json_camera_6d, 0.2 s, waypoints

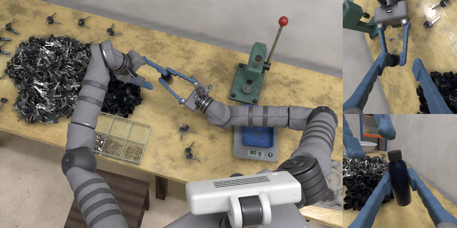R -18 -138 1584, -78 -57 24, 60 -80 7, 29. L -57 -125 1504, 59 21 78, -67 67 32, 56. Camera 2303, 3 -43 -90
{"right": {"position": [-0.018, -0.138, 1.584], "rotation": [-0.152, -0.198, -0.968, 0.603, -0.795, 0.068], "gripper": 0.029}, "left": {"position": [-0.057, -0.125, 1.504], "rotation": [0.463, 0.710, -0.531, -0.666, 0.674, 0.320], "gripper": 0.056}}

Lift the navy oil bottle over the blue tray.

{"right": {"position": [-0.009, -0.137, 1.589], "rotation": [-0.225, -0.120, -0.967, 0.586, -0.809, -0.036], "gripper": 0.000}, "left": {"position": [-0.043, -0.130, 1.506], "rotation": [0.448, 0.804, -0.390, -0.747, 0.576, 0.331], "gripper": 0.056}}
